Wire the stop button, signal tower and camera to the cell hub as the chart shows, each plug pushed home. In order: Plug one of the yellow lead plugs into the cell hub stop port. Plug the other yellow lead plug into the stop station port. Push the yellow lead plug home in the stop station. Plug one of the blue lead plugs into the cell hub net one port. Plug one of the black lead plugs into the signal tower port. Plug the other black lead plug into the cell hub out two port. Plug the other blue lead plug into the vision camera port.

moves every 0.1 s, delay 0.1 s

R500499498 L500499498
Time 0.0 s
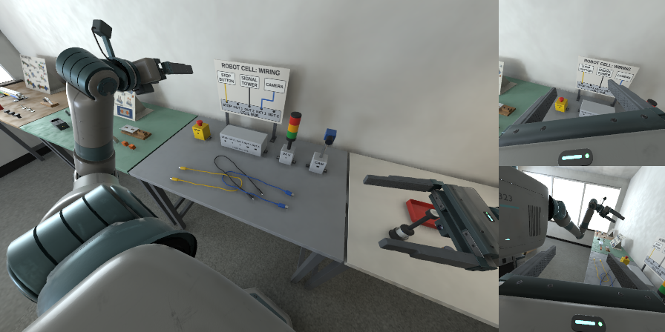C546 R557571293403507524523495597128e629618210 L432545402521529593596474486128e377599331 E536546

B500502501
B499508502
B499517504
B498526506
B498534509
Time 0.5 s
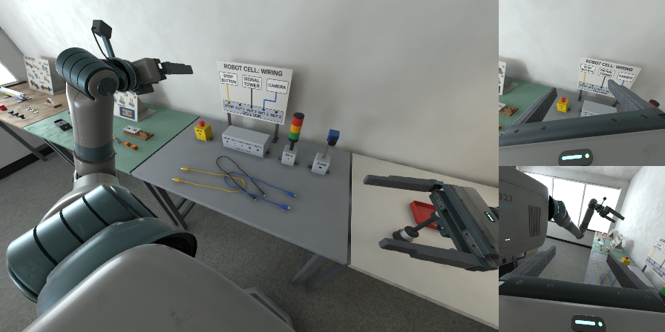C546 R557571293403507524523495597128e629618210 L432544402521529593596475487128e377599331 E536546

B497541511
B497548512
B496555513
B495561515
B495565517
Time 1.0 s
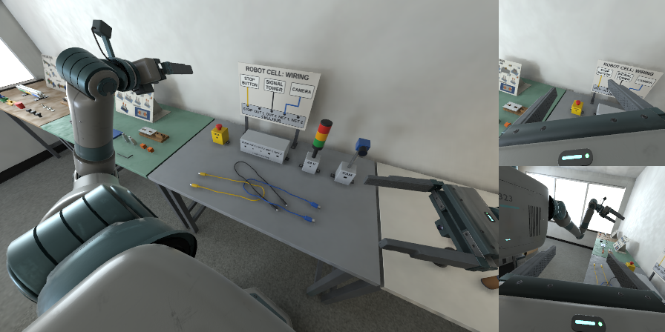C546 R557571293403507524523495597128e631618208 L432544402521529593596474487128e380599330 E536546

B495568518
B495571518
B494574519
B494575519
B494574519
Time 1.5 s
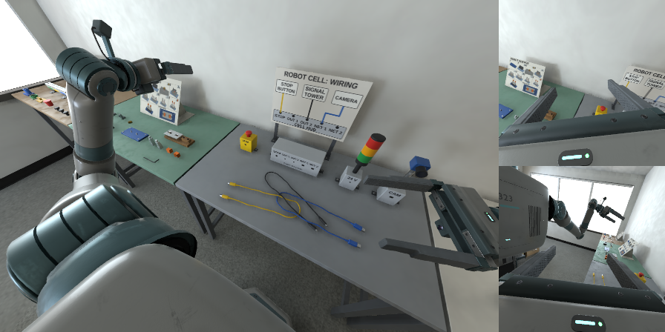C546 R557571293403507524523495597128e632618207 L432545402521529593596474487128e381599329 E536546

B494572518
B495570518
B495567517
B495562516
B495557515
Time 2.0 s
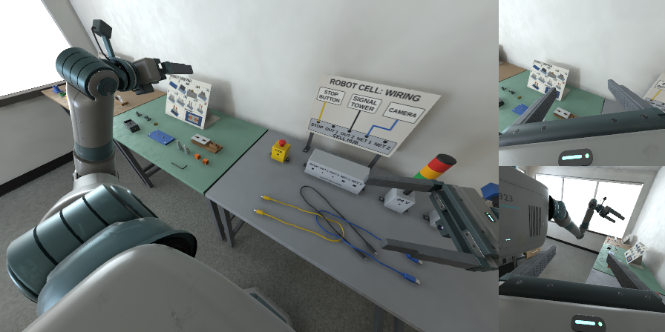C546 R557571293403507524523495597128e632618207 L432545402521529593596474486128e381598329 E536546

L501497497 B496551513
B497545511
B498537510
B498529508
B499520505
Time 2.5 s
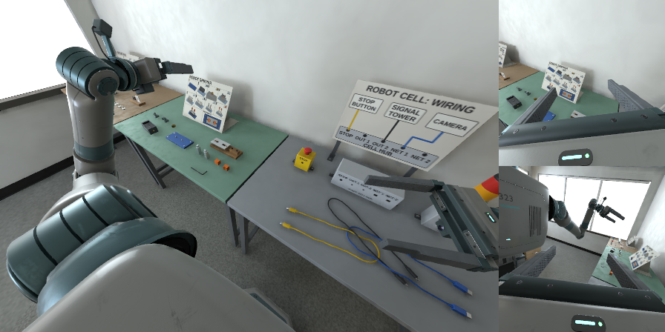C546 R558571293403507524523495597128e631618208 L432545402521529593596474486128e380598330 E536546

B499512503
hold
hold
hold
hold
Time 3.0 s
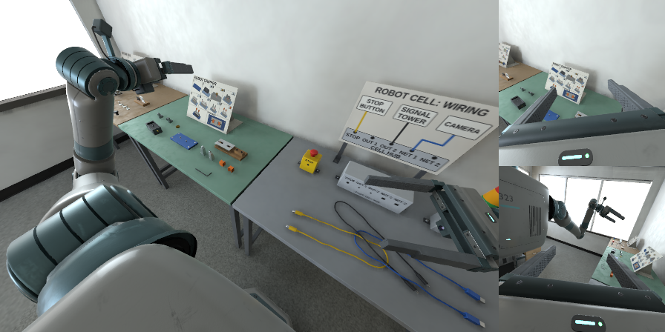C546 R558571293403507524523495597128e629618210 L432544402521529593596474486128e377598331 E536546

hold
hold
hold
hold
hold
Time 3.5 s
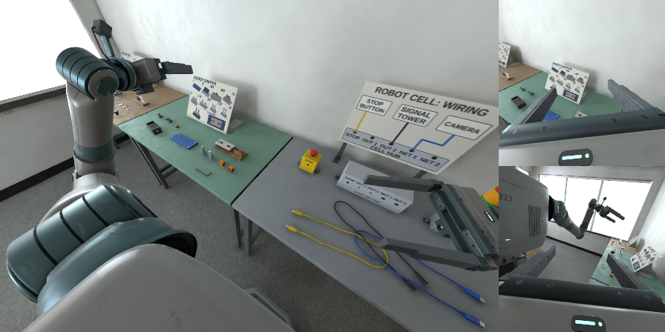C546 R557571293403507524523495597128e629618210 L432545402521529593596474486128e377598331 E536546

Re509490494
Re519477487
Re528465481
Re530459480
Re529457482
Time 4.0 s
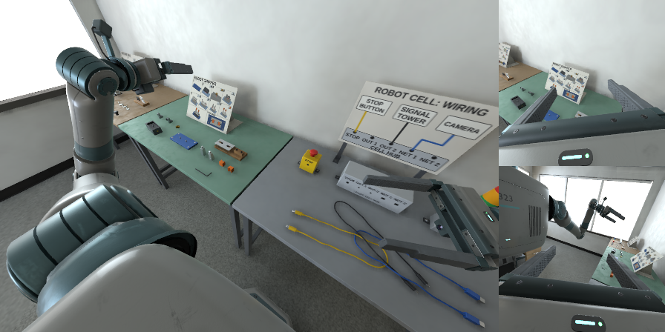C546 R557571293403507523523495597128e634612207 L432545402521529593596474487128e377598331 E536546

Re526457484
Re523457486
Re521457488
Re518459491
Re516460493
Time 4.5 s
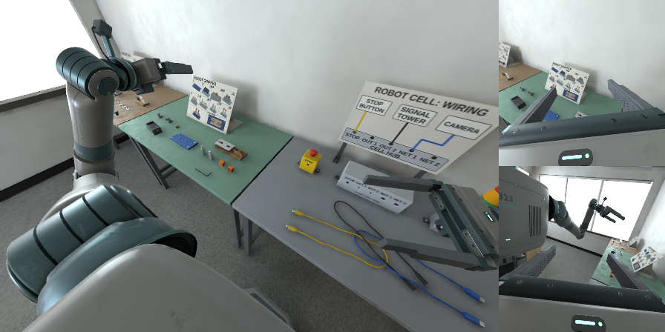C546 R557571293403507524523495597128e644595200 L432545402521529593596474487128e377598331 E536546

Re514461496
Re513461496
Re512462497
Re510463499
Re509463499
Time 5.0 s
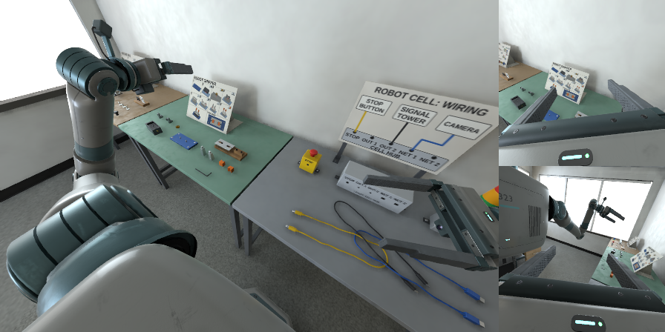C546 R557571293403507524523495597128e650579198 L432545402521529593596474487128e377598331 E536546

Re507465502
Re506465503
Re505467503
Re504466505
Re503467505
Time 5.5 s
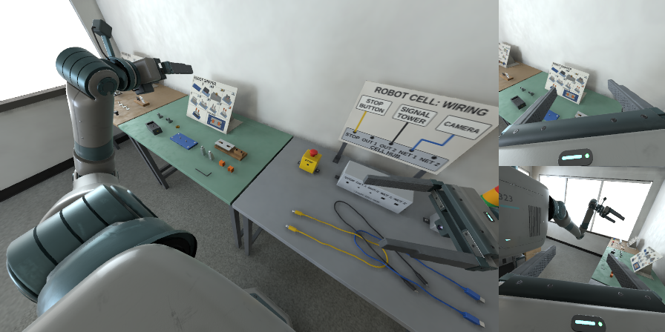C546 R557571293403507524523495597128e653565198 L432545402521529593596474487128e377598331 E536546

Re503467504
Re502467506
Re501466507 Le499499501
Re500467508
hold
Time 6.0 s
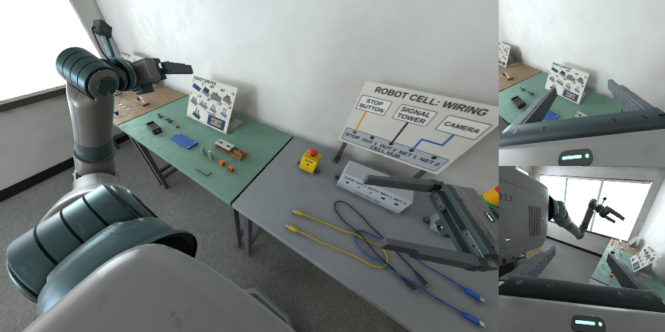C546 R557571293403507524524495597128e654552199 L432544402521529593596474487128e377598331 E536546

hold
hold
hold
hold
E490500
E466500
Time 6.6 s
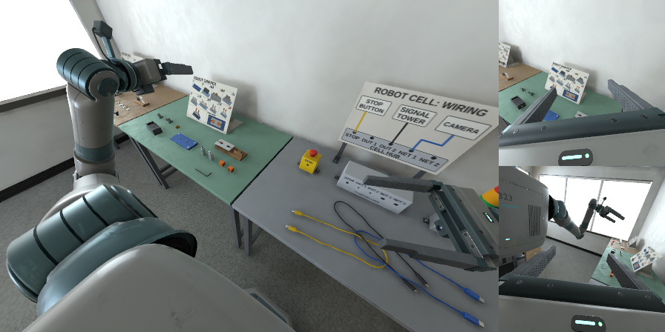C546 R557571293403507524523495597128e654547200 L432545402521529593596474486128e377599330 E536546

E433501
E399502
E372502
E356502
E353502
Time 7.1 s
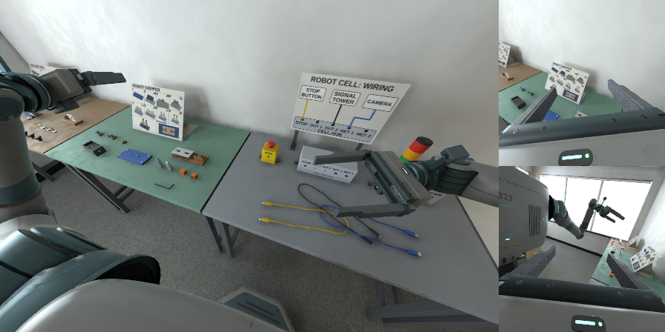C546 R532571310401507489489495599128e655547257 L377545370488529595594474520128e350599284 E516546

E363502
E386502
E420501
hold
R501499499
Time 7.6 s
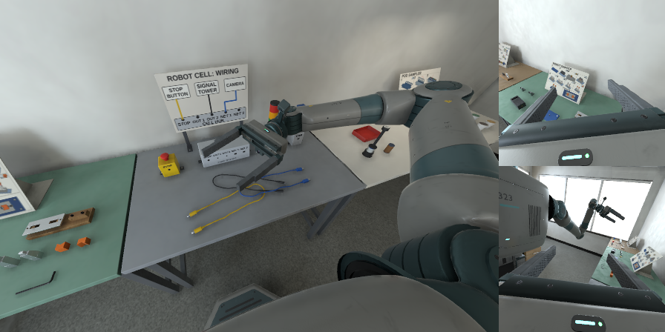C547 R474571316429507430429495571128e604546350 L316545266432529567562474575128e348598182 E478547

hold
hold
hold
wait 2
R498511500500500500477 L503506507500500500486
R494524501500500500460 L503513517500500500472
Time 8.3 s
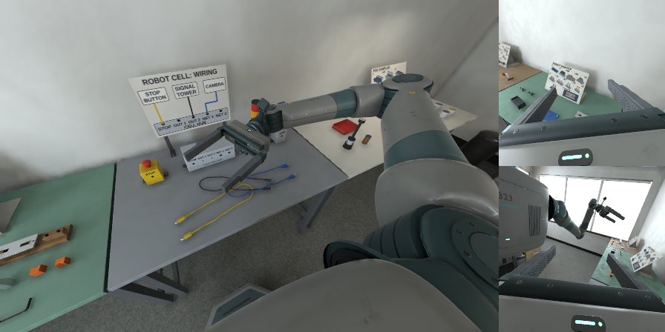C547 R469571314434507425425495566128e596546357 L314545254427529562556474579128e352598172 E474547

R487544502502502497460e483516508 L499524531499502500500
R482559503505503494464e478514510 L491530543498504501486
R478570503508506490500e473510511 L483534550497508501500
R477575502510507487477e472508511 L476534553495511501485
R477576502511508486500e468503512 L473534554494514501500
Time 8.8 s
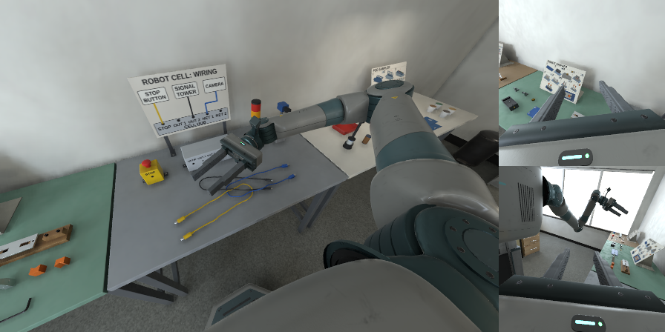C547 R463588315433513427426496568059e589551360 L311553266429530564559476577086e353601173 E474547

R477576503511509485500 L473533554493516502486e495496508
R477576504512509485500 L476535555493517502500e494494509
R477575504512509485500 L481535555493518502486e492489510
R477576503512509485500 L491539555492520502500e491489511
R478576503512509484500 L502541554491521502493
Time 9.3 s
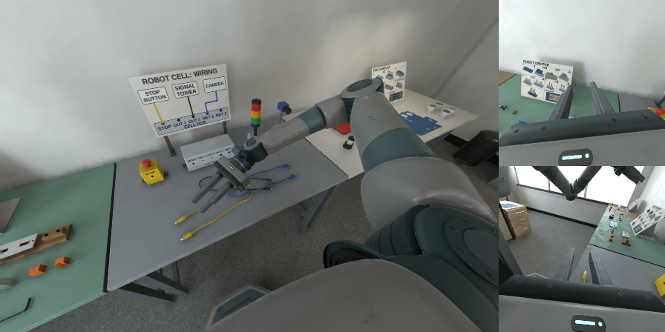C547 R453618316430537439434500575036e575553365 L301568288443536574574484565043e351599176 E474547

R480573503511508486500 L518542550491521502500
R483568503510506488500 L533541545491521502500e489480503
R488555502507504492500 L547540537492520502500e491482502
R493540502 L556536529492519502500
R498523501 L562534523492518501500e493484500
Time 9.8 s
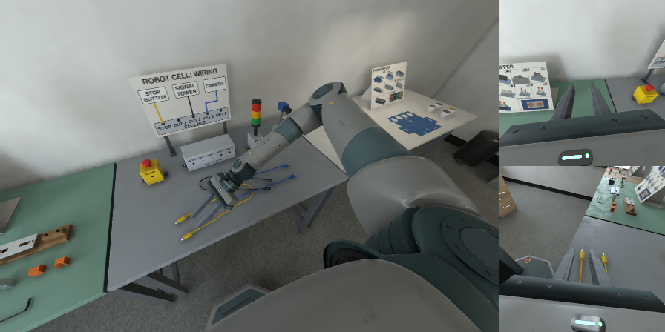C547 R445647317433556452442500581036e555557367 L308585308464545582590493544036e347592179 E474547

L565531519493517501500e494488503
R500503500500501500500 L567530516493516501500e496496507
L568530514493515501500e499508513
L568529513494514501500e503518519
L566529514495512501500e505524523
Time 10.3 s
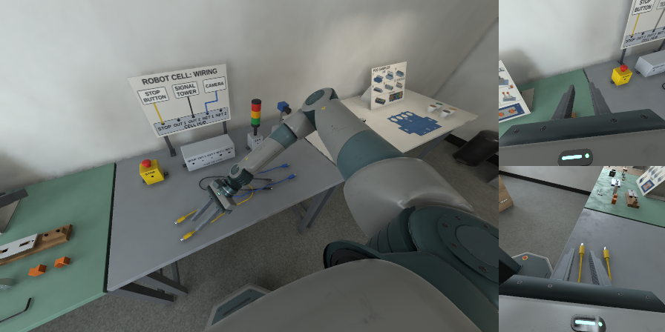C547 R444653318433558453443500582036e552560367 L332599317481553583597499523036e345590180 E474547

L561529516497509500500e509531526
L555528518498506500500e512535529
L542524517e513533528
L530519515e511527524
R502499499 L516512510e507517516
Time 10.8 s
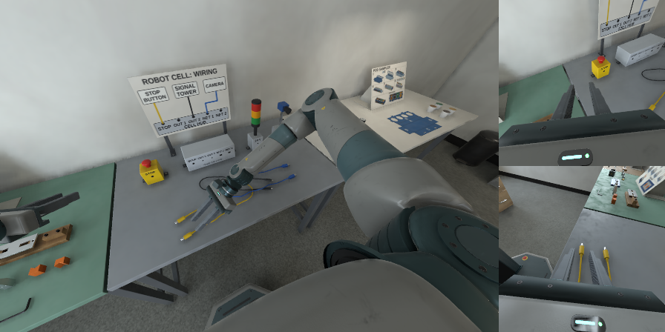C547 R444653318433558453443500582036e552561367 L355611323490557582599500511036e349601189 E474547

L508505505e504509510
hold
hold
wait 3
R501498500 L502498499
hold
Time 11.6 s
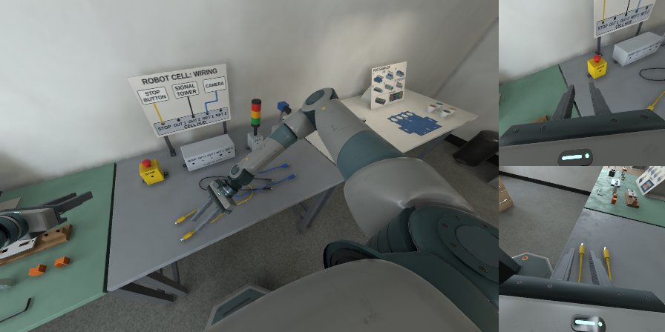C547 R444653318433558453443500582036e553560367 L359614326491557582599500511036e350605193 E474547

hold
R502499499
hold
hold
R498501497500500500497
R495503495500499500496
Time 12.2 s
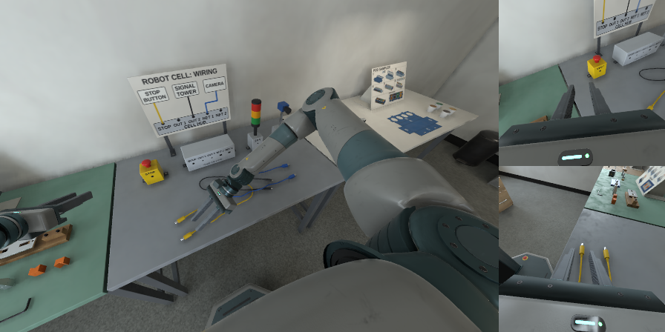C547 R444653318433558453443500582035e553560367 L359614326491557582599500511036e350605193 E474547

R489506491
R485509488501498500500
R482512485501498500500
R482515485501497500500
R486517488
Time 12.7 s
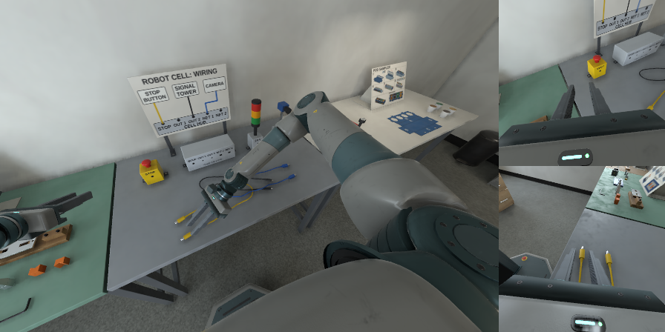C547 R439657314434558452441500581032e547563367 L359614326491557582599500511036e350605193 E474547

R490518491
R494515494
R498511497
R500506499
hold
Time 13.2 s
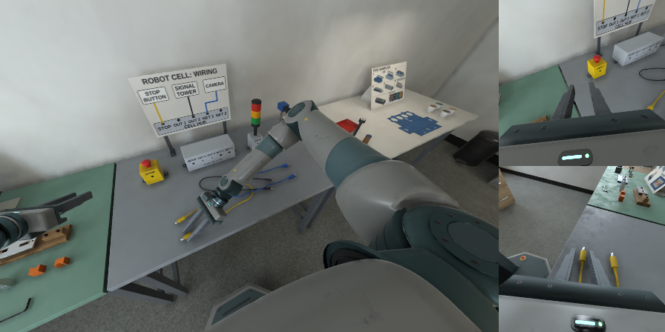C547 R435663311435559451440500580032e541569366 L359614326491557582599500511036e350605193 E474547

hold
R501499499500500500468
hold
hold
R501499500
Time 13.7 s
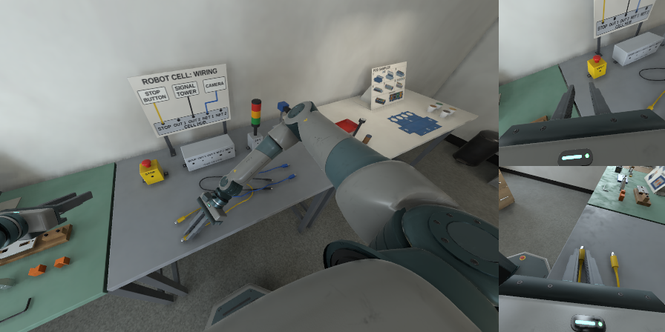C547 R435663311435559451440500580015e541570366 L359614326491557582599500511036e350605193 E474547

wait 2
R501489502
R501478507499502501500
R499466518499508501500
R497461529500514500500
R496464534500520500500
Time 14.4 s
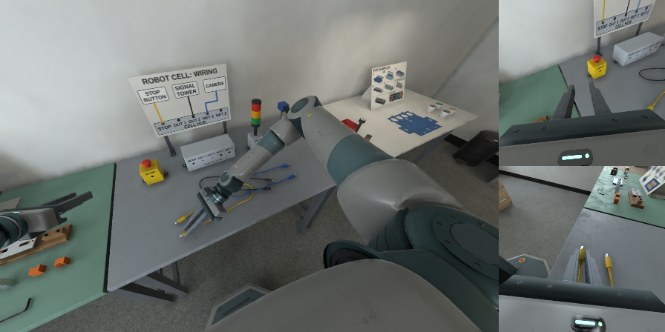C547 R435657314433558454443500582014e543566367 L359614326491557582599500511036e351605193 E474547

R496471535500523500500
R497477534500525501500
R497480534500526501500
R497481534500526500500
R498482534500526500500e511497500
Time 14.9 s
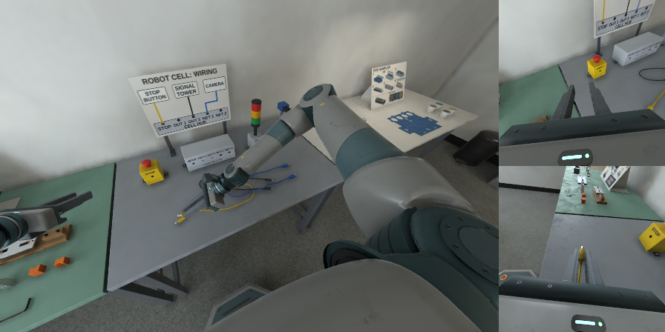C547 R433646328422558478473500596014e550558368 L359614326491557582599500511036e350605193 E474547

R498483534500526500500
R498484534500526500500
R498484535500526500500
R499485535500525500500
R499486535501526500500
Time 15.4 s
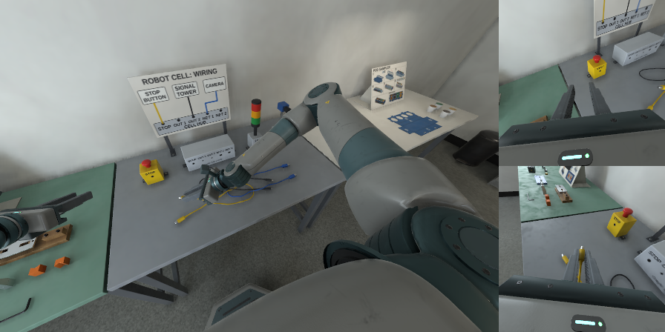C547 R431640342419558507509501600014e553556368 L359614326491557582599500511036e350605193 E474547

R499489536501526500500
R499492536501526500500
R500495537500526500500
R501499537500526500500
R502503537500526500500
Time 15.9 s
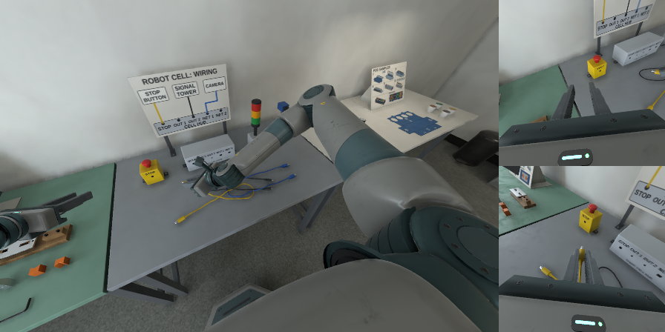C547 R431636357427559534543501590014e549558368 L359614326491557582599500511036e350605193 E474547

R502508536501526500500
R502513534501526500500
R503518532501526500500
R503522529500526500500
R503526529500526500500
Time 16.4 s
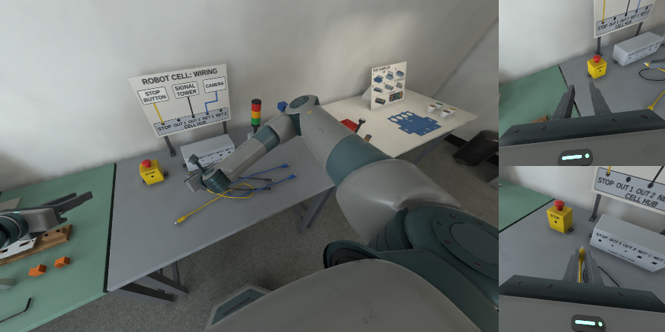C547 R431641371444559558572500569014e540565367 L359614326491557582599500511036e350605193 E474547

R502528531500525500500
R497527538501521500500
R491523545501515500500
R488515543
R489508534500504501500
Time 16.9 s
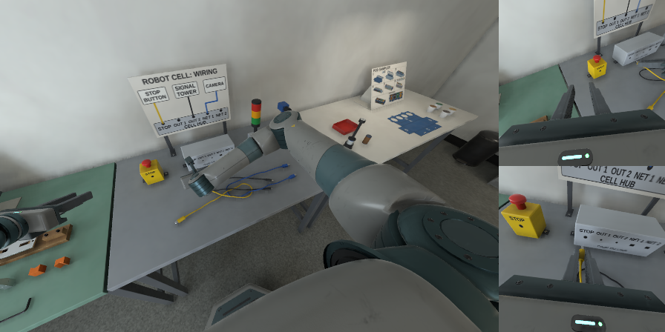C547 R430652386463558572589500545014e528576363 L360614326491557582599500511036e351605193 E474547

R493501520500501501500
hold
hold
hold
hold
R501499501
